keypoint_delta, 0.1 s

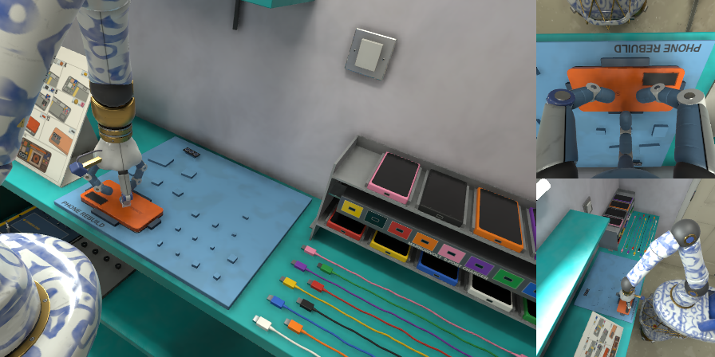R -235 528 614, 0 100 0, -51 0 86, 33, tips 0 -25 132, 21 12 132, -21 12 132. Base. Camera 1375, 10 57 82, 99 -17 0

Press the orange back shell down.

R500501501503499496499499503t500501500i500500500m500500500 B500500500
